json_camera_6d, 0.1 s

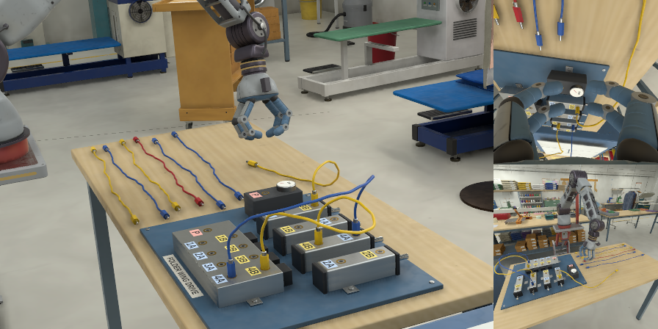R 42 -60 1809, 16 99 1, 87 -15 47, 32, tips 18 -24 131, 18 24 131, -18 24 130, -18 -24 131. Base. Camera 661, -7 -95 -31
{"arm": {"position": [0.042, -0.060, 1.809], "rotation": [-0.466, 0.062, 0.883, 0.871, -0.146, 0.470], "gripper": 0.032, "thumb": [0.018, -0.024, 0.131], "index": [0.018, 0.024, 0.131], "middle": [-0.018, 0.024, 0.130], "ring": [-0.018, -0.024, 0.131]}, "base": [0.000, 0.000, 0.000]}

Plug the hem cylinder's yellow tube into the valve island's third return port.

{"arm": {"position": [0.033, -0.083, 1.870], "rotation": [-0.534, -0.208, 0.820, 0.844, -0.076, 0.530], "gripper": 0.032, "thumb": [0.018, -0.024, 0.131], "index": [0.018, 0.024, 0.131], "middle": [-0.018, 0.025, 0.131], "ring": [-0.018, -0.025, 0.131]}, "base": [0.000, 0.000, 0.000]}
